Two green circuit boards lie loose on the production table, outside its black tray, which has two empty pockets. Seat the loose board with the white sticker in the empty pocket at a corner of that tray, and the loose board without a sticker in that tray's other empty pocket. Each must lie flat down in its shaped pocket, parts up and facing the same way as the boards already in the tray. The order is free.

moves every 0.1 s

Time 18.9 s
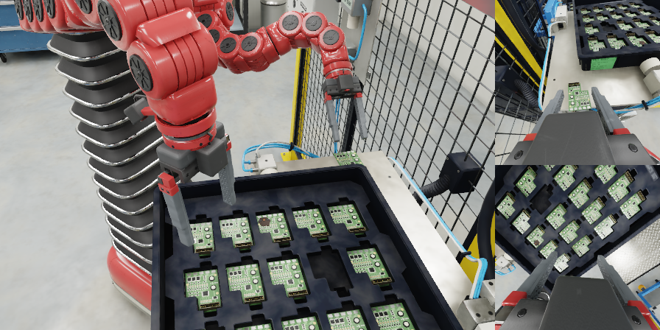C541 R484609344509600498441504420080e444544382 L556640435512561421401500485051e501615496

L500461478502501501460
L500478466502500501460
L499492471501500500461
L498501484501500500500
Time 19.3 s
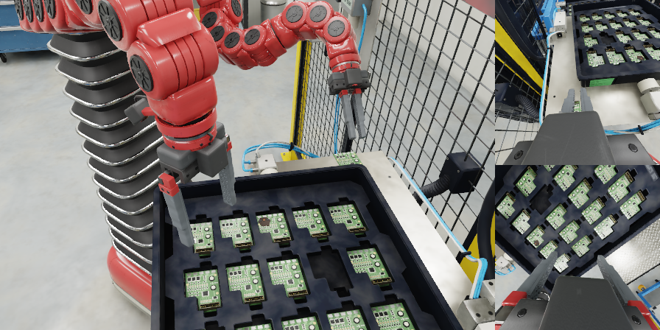C541 R484609343509600498441504420080e444544382 L557633424512563423401500485003e504608489

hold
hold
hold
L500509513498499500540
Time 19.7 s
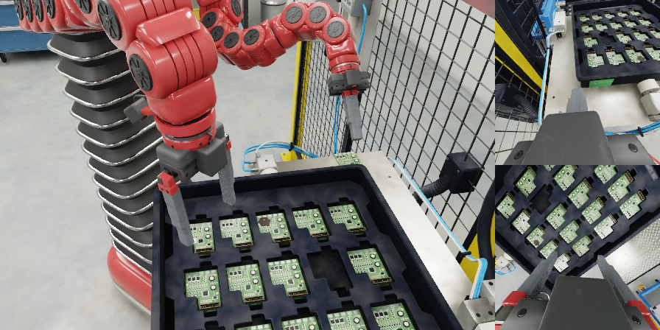C541 R484609344509600498441504420080e444544382 L556633424512563423401500485000e504608489

L500520524495498499540
L499529531494497499540
L498530529494497499540
L497529523495498499540
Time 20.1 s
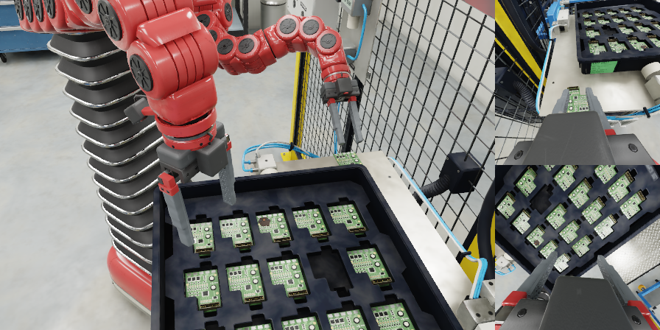C541 R484609344509600498441504420080e444544382 L556644434515557419402500481039e499616495

L499525516497499499537
L498518508
L500510504
L500504502
